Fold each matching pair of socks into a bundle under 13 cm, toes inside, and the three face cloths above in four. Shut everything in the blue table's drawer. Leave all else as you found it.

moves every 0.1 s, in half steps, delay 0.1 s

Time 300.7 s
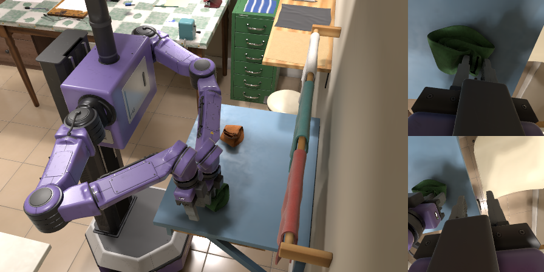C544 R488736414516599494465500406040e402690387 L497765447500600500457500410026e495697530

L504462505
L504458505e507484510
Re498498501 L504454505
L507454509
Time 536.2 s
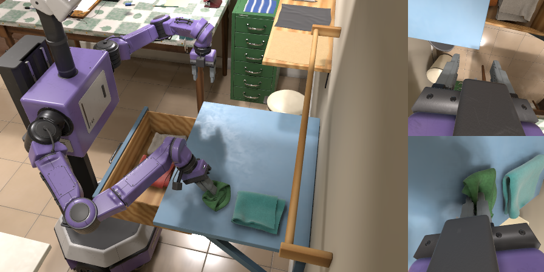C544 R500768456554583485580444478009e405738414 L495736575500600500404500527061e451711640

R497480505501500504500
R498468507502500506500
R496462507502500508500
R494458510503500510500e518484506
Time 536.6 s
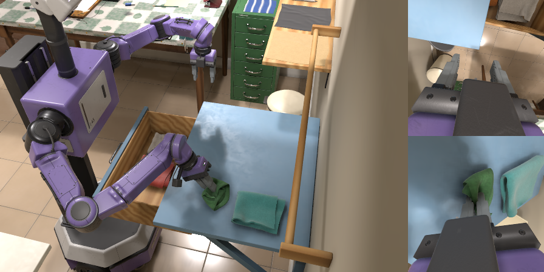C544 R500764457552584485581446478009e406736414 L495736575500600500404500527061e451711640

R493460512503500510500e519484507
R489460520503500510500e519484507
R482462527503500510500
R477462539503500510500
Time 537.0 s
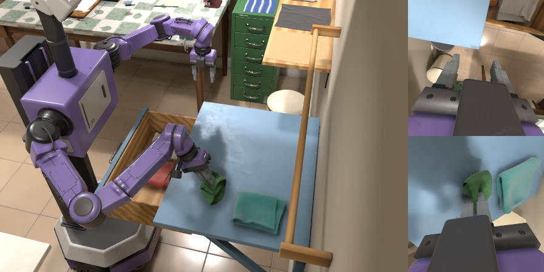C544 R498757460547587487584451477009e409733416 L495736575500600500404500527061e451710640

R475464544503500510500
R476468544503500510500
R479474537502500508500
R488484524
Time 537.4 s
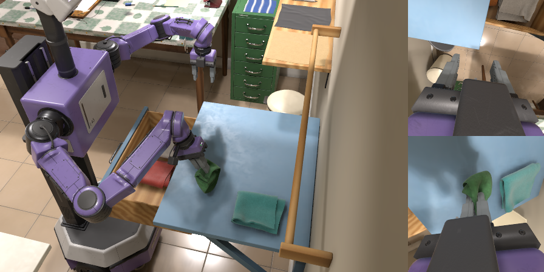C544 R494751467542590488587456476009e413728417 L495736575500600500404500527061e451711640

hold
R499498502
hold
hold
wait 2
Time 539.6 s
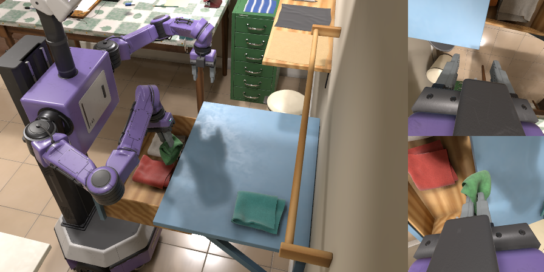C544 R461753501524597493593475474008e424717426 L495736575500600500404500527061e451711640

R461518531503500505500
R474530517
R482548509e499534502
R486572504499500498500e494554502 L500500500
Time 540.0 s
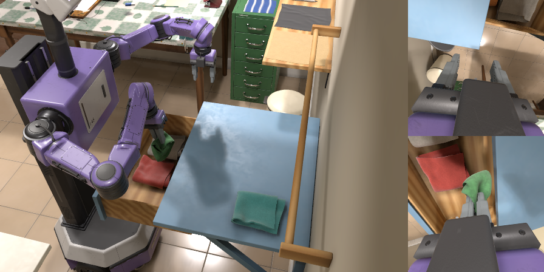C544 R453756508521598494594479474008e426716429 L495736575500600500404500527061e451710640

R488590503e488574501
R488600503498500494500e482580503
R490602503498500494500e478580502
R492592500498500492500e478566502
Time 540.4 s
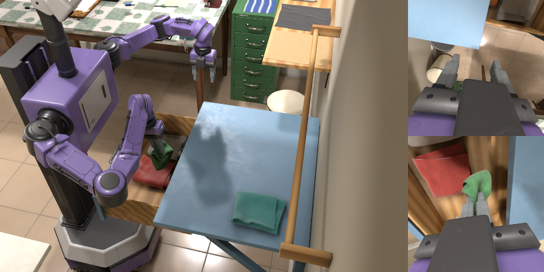C544 R451771509522597494594477474008e425728430 L495736575500600500404500527061e451710640

R496574499497500490500e480554501
R506550498496500486500
R515532496495500483500
R531520492494500477500
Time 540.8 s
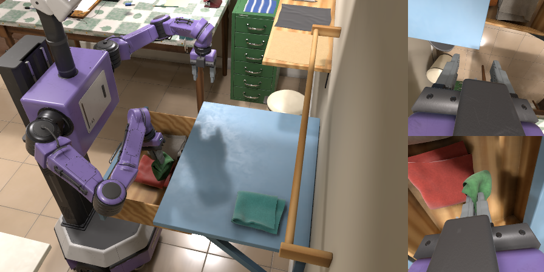C544 R450785509527596492592472474008e421738430 L495736575500600500404500527061e451711640

R540516487493500473500
R546514486492500469500e492516500
R548512487492500469500e492516500
R546514488492500471500e492516500
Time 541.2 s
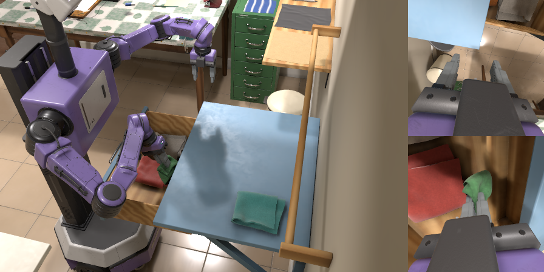C544 R457789507542590488587457476008e420741430 L495736575500600500404500527061e451711640

R544514488493498473500e494510502
R542516487493498475500e496508501
R540518487493500475500e498506501
R533520491495500481500e499506502
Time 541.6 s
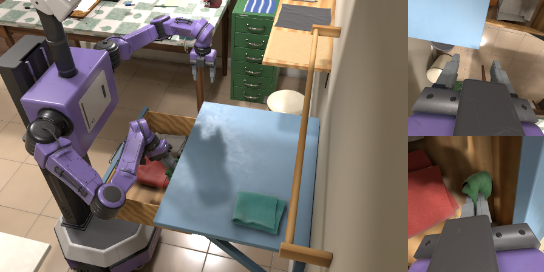C544 R465792505556581484578442479008e419743431 L495736575500600500404500527061e451711640

R523520494496500485500e497508503
R510526497
R502532499
R494538502
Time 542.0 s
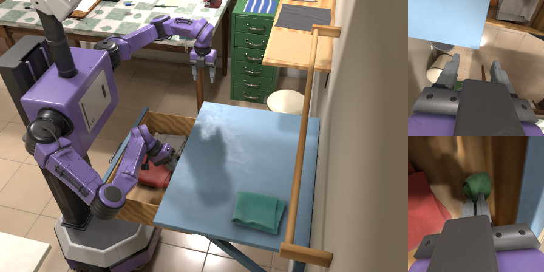C544 R470796503564575482572434480008e419744431 L495736575500600500404500527061e451710640

R492538502
R492536502
R494530502
R496520501
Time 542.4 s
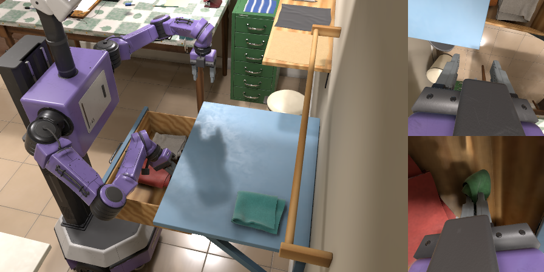C544 R469802504564574482572433480008e418746432 L495736575500600500404500527061e451711640

hold
R498502501
hold
hold
hold
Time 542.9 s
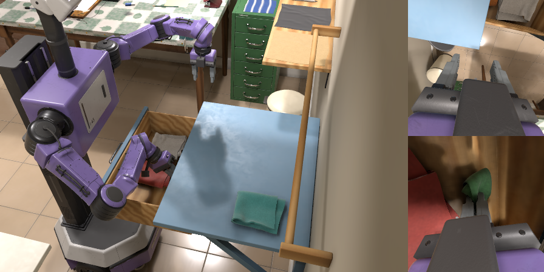C544 R468805504564575482572433480008e418746433 L495736575500600500404500527061e451711640

R498498501501500502505
R498498501501500502518
R496496501501500504500
R496496501502500506500e495504497
R488492503502500508500
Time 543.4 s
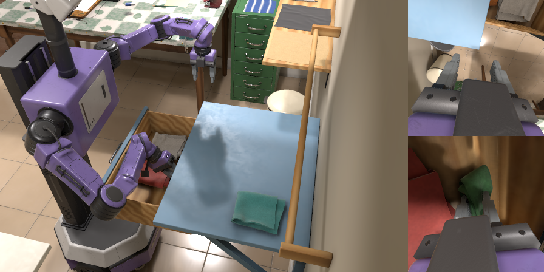C544 R468805504563575482573434480026e418746433 L495736575500600500404500527061e451711640

R479490506503500512500
R473484507504500514500
R471484508504500515500
R471484508504500514500
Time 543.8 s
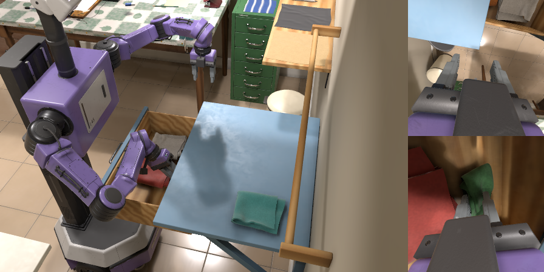C544 R464803505558580484577440479026e418746432 L495736575500600500404500527061e451710640

R473486507504500514500
R483490505
hold
R498498501
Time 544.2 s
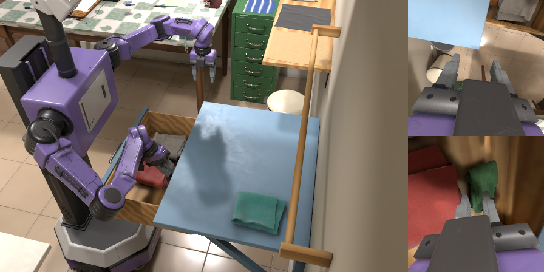C544 R460800506552584486581446478026e418745431 L495736575500600500404500527061e451710640

hold
hold
R492488502502500506500e498502499
R485476504503500512500
R479464506505500517500
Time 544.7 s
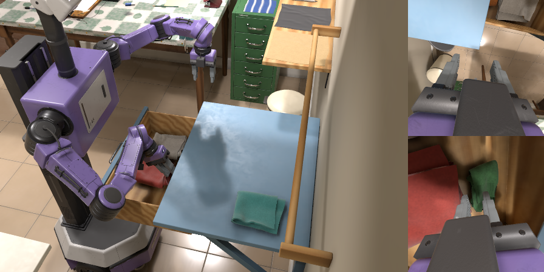C544 R459800506551585486582447478026e418745431 L495736575500600500404500527061e451710640

R477458506505500519500
R479452506505500519500
R483448505505500519500e512476497
R490442503505500517500e514472496
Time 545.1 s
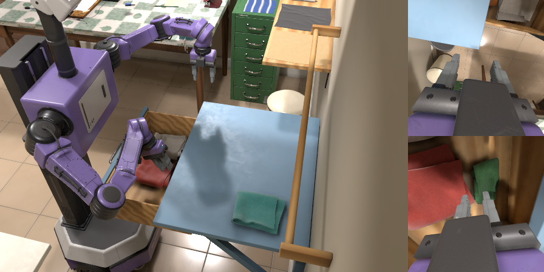C544 R455793507541590489587457476026e419742430 L495736575500600500404500527061e451710640

R498434499504500515503e515464496
R505424495504502514500e517452493
R506418490504500514503e514446492
R507414488504500514500e513438488
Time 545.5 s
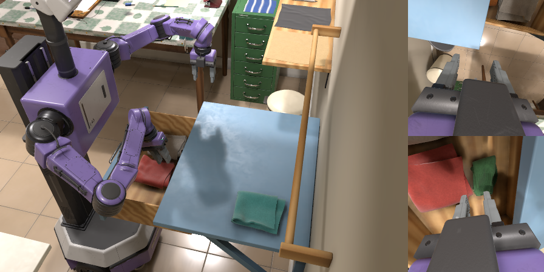C544 R454781507532594491591467475029e422736429 L495736575500600500404500527061e451711640

R508416485503500512500e508442485
R510422483503502510500e505446486
R513432480502500506506
R519444472501500504500
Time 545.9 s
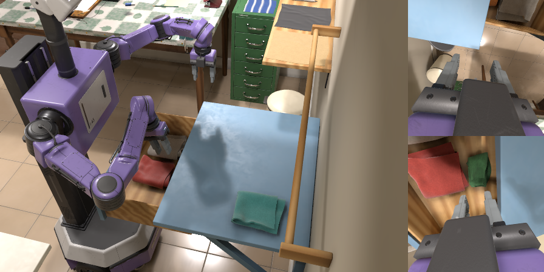C544 R456766505525597494593474474032e423726427 L495736575500600500404500527061e451710640

R528454464501500502504
R543460451e484484477
R556462439498500501504e481494476
R568464428e479502477
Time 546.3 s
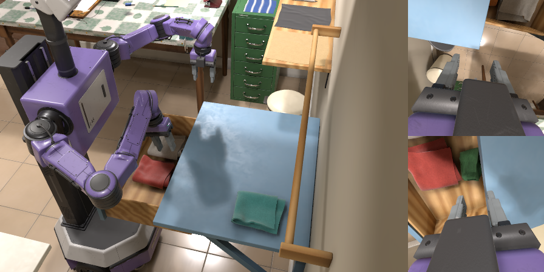C544 R460757499523597494594476474042e422720424 L495736575500600500404500527061e451710640

R574468420e480502478
R579474415e483504484
R583478414500500500504e486506487
R579482417e492510494
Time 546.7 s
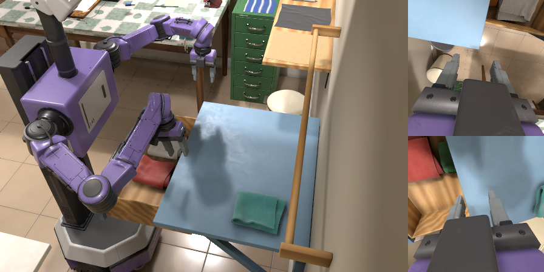C544 R473751485523597494594476474046e418720420 L495736575500600500404500527061e451711640

R574488422e498512501
R570496429
R567502434
R566510437
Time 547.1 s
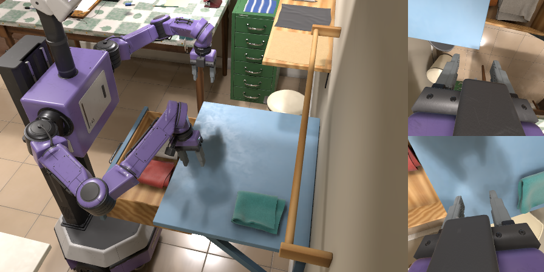C544 R487748471522597494594477474050e417722419 L495736575500600500404500527061e451711640

R566514437e510518514
R568518436e513522519
R566520437e514522521
R565522439
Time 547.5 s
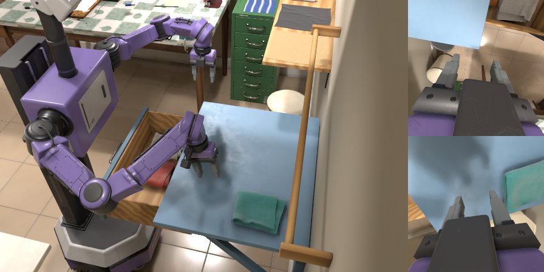C544 R499750459522597494594477474050e419725422 L495736575500600500404500527061e451711640

R561522442
R556522448
R552520453
R545516461
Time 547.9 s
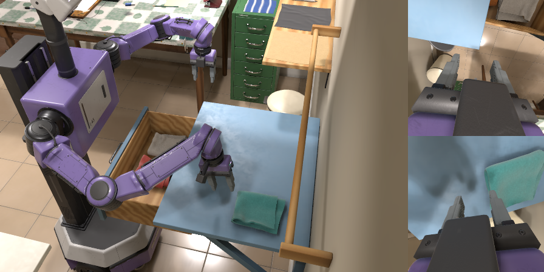C544 R510754448522597494594477474050e422726426 L495736575500600500404500527061e451711640

R537512469
R522508482
R510504491
hold
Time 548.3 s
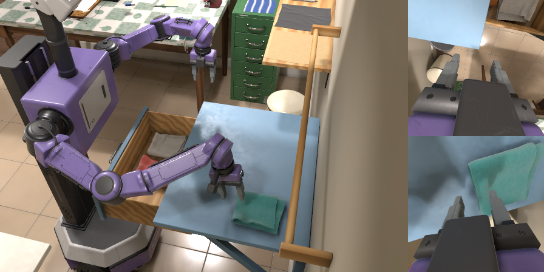C544 R517757442522597494594477474050e425724429 L495736575500600500404500527061e451711640

hold
hold
hold
R506508500
R512520497501500502497
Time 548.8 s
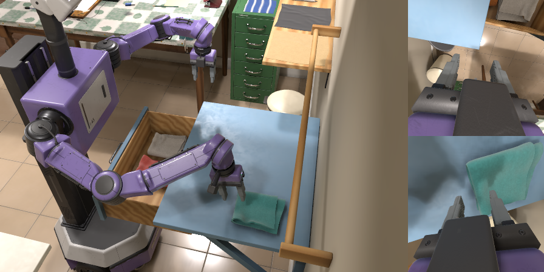C544 R517757442523597494594476474050e425724429 L495736575500600500404500527061e451711640

R517530495
R519534495501500504500
R517532495
R512530497501500502500
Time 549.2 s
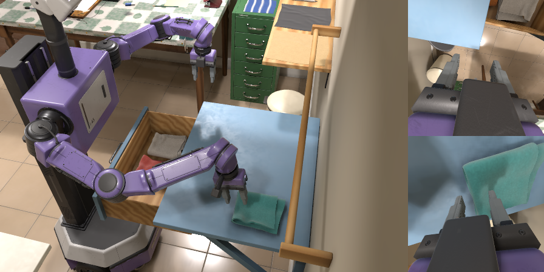C544 R520762441521598494594478474047e427725432 L495736575500600500404500527061e451711640

R506526498
R502524499
R502520499
R500516500
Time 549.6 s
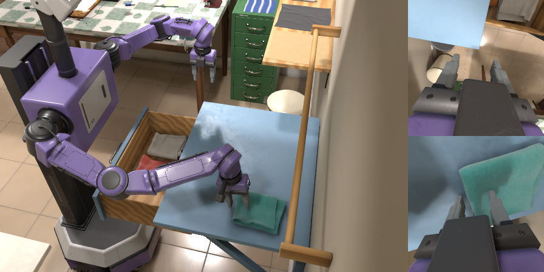C544 R522767441520598495594479474047e428725434 L495736575500600500404500527061e451711640

Re501510504
hold
R500502500
hold
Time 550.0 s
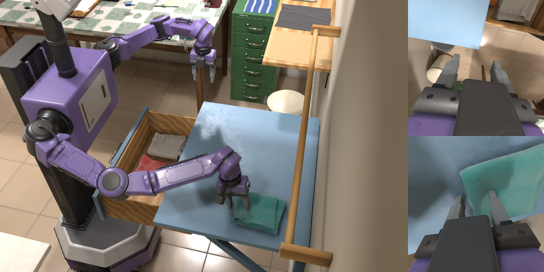C544 R522769441521598494594479474047e428727434 L495736575500600500404500527061e451710640

hold
R502502499499500498495
R506502498499500496500
R507502496498500492494
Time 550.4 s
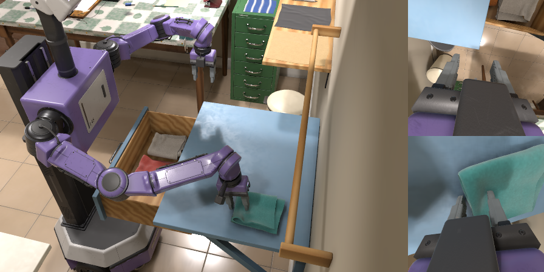C544 R522769441521597494594478474042e428727434 L495736575500600500404500527061e451710640

R507502496497500490500
R508502498497500490494
R508502498497500488500
R508502498496500486494
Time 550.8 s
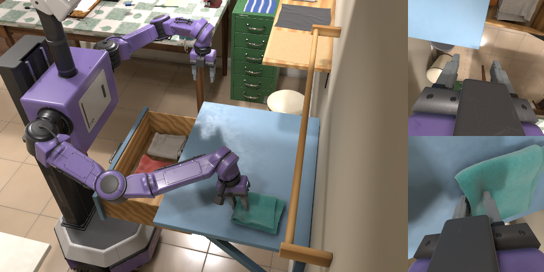C544 R523768440527596493593472475031e426728433 L495736575500600500404500527061e451710640

R507502496496500485500
R508502498495500481494
R510502497494500477500
R510502497492500471493e468528471
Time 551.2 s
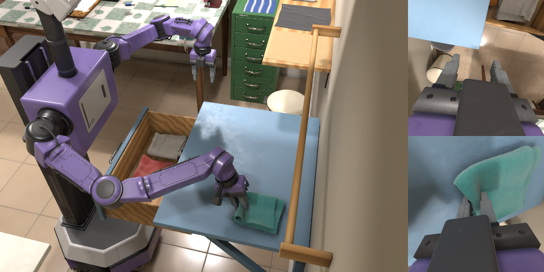C544 R525768440537592490589462476020e424730429 L495736575500600500404500527061e451710640

R510500497491500467500
R505502497493500475500
hold
hold
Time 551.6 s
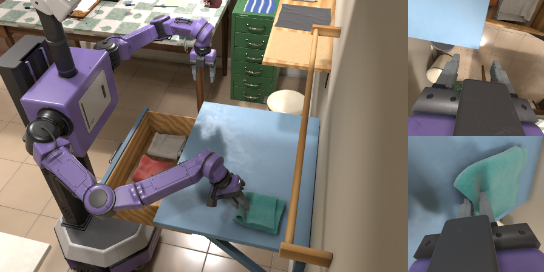C544 R526768440552584486581446478016e418734424 L495736575500600500404500527061e451711640

R502502499500500500504
hold
R500502500500500500504
hold
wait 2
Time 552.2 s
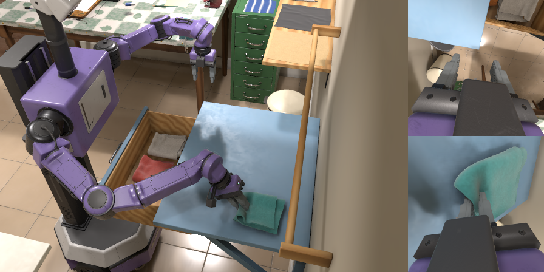C544 R526768440552584486581446478015e417734423 L495736575500600500404500527061e451711640

R500492500
R496482501
R494472502
R492466502501500502500
R492464502
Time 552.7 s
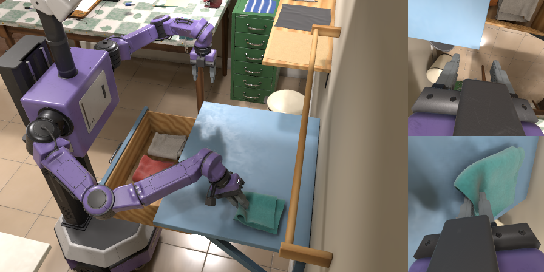C544 R525766440552584486581446478015e417733423 L495736575500600500404500527061e451711640

R490462503e501490498
R486460504501500502500e501492498
R485456504501500504500
R481452505502500506500
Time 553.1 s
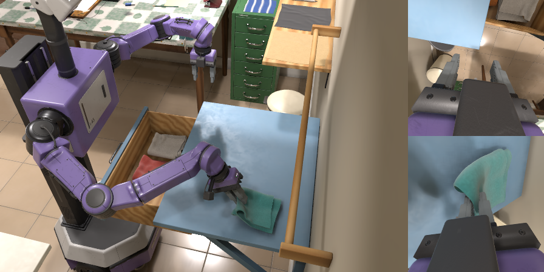C544 R524759440551585486582447477015e417731422 L495736575500600500404500527061e451710640

R477450506502500506500
R475448507502500506500
R473448507502500508500e500476494
R473450509502500508500e503478497
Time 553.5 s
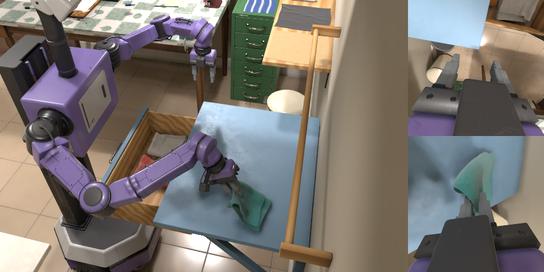C544 R520751441549586487583450477015e417727421 L495736575500600500404500527061e451711640

R475454509502500508500e504482499
R479460506
R483468505501500504500
R488480503
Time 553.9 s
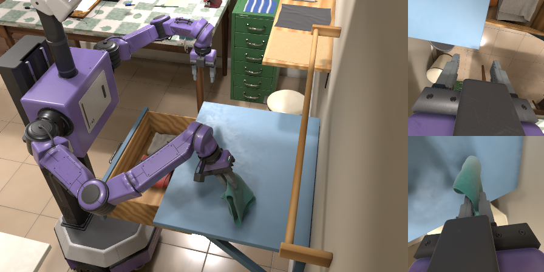C544 R515742443545588488585453476015e418723420 L495736575500600500404500527061e451711640

hold
hold
hold
hold
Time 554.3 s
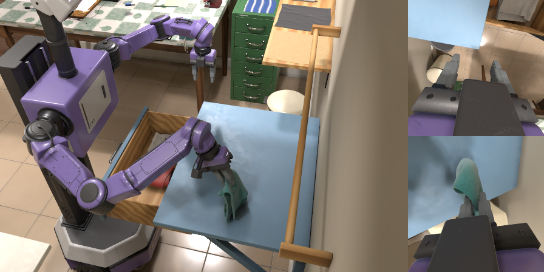C544 R514740443544589488586454476015e418722420 L495736575500600500404500527061e451711640

hold
hold
hold
hold
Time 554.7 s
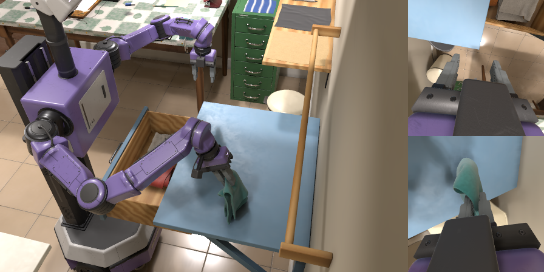C544 R514740443544589488586454476015e418722420 L495736575500600500404500527061e451711640

hold
hold
hold
hold
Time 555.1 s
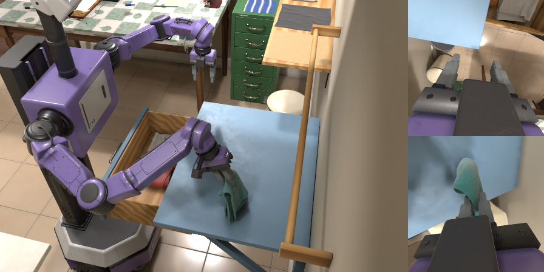C544 R514740443544589488586454476015e418722420 L495736575500600500404500527061e451711640

hold
hold
hold
hold
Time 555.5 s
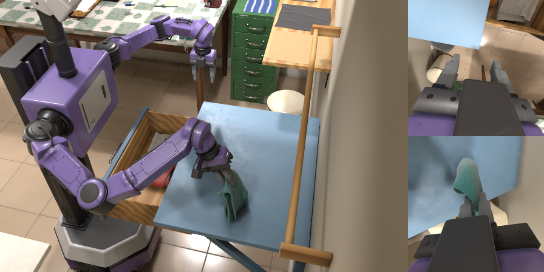C544 R514740443544589488586454476015e418722420 L495736575500600500404500527061e451711640

hold
hold
hold
hold
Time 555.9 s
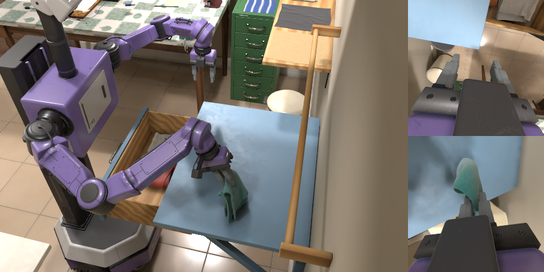C544 R514740443544589488586454476015e418722420 L495736575500600500404500527061e451711640

hold
hold
hold
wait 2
R485494506501500502500
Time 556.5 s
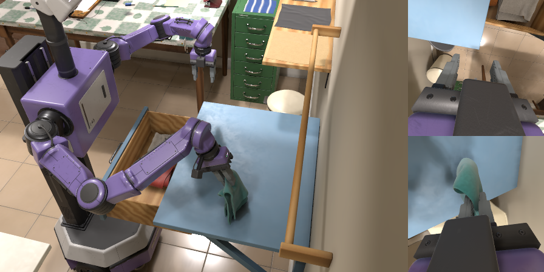C544 R514740443544589488586454476015e418722420 L495736575500600500404500527061e451711640

R468488513501500504500
R454482521501500504500e486494485
R447480525502500506500e483492484
R441478526502500506500e483490484
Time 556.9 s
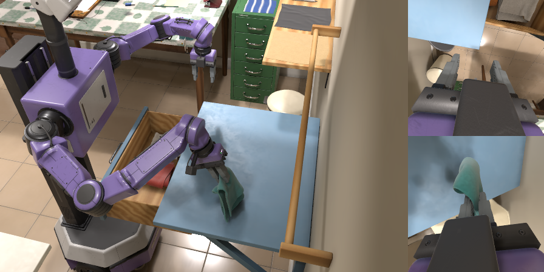C544 R508738445543590488586456476015e416721418 L495736575500600500404500527061e451711640

R437478527502500508500
R435478528502500508500
R434480530502500508500
R434486530502500508500e481480484
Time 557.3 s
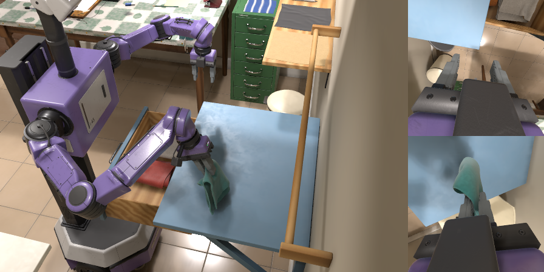C544 R497734450540591489588459476015e412719414 L495736575500600500404500527061e451710640

R435490530502500508500e479484483
R436496532502500508500e482486486
R436498534502500508500e482484486
R433502536502500508500e482482488
